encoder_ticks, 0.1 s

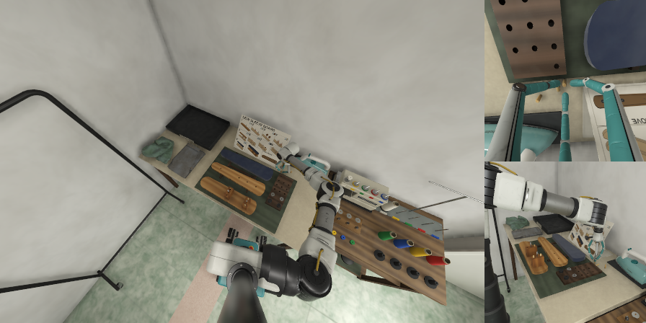R joints 73 24 -98 67 80 -71 7, 673 -162 845, -1 0 -100, 78 62 -1, 24, tips 0 -18 200, 16 9 199, -16 9 199. Torso joints 484. Base. Camera 44 9 1992, 48 12 -87, 23 -97 0
2877,2321,938,2811,2963,1241,2131,24,0,-18,200,16,9,199,-16,9,199,484,0,0,2048

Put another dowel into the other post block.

2875,2321,937,2813,2960,1244,2133,24,0,-17,200,15,9,200,-16,10,199,484,0,0,2048
